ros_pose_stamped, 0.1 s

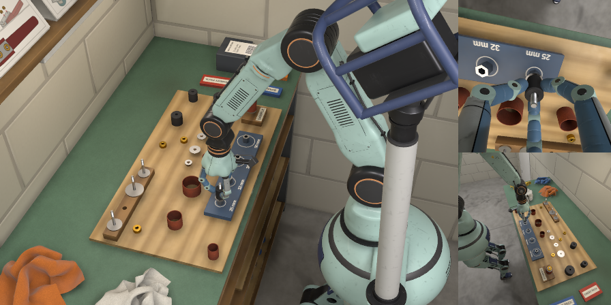R 374 -34 87, -1 0 -100, 34 94 0, 21, tips 0 -19 146, 16 9 146, -16 9 146. Base. Camera 47 1005 1268, 20 -69 -69, -96 -28 0
pose: {position: {x: 0.3738, y: -0.0336, z: 0.0870}, orientation: {x: -0.174, y: -0.985, z: 0.001, w: 0.003}}
gripper: {position: 0.0207}
thumb: {thumb_x: 0.0000, thumb_y: -0.0186, thumb_z: 0.1462}
index: {index_x: 0.0156, index_y: 0.0086, index_z: 0.1458}
middle: {middle_x: -0.0165, middle_y: 0.0086, middle_z: 0.1458}
base: {forward: 0.0000, left: 0.0000, turn_left: 0.000}

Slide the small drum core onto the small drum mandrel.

pose: {position: {x: 0.3739, y: -0.0333, z: 0.0871}, orientation: {x: -0.174, y: -0.985, z: 0.001, w: 0.003}}
gripper: {position: 0.0271}
thumb: {thumb_x: 0.0000, thumb_y: -0.0226, thumb_z: 0.1462}
index: {index_x: 0.0196, index_y: 0.0106, index_z: 0.1458}
middle: {middle_x: -0.0195, middle_y: 0.0106, middle_z: 0.1459}
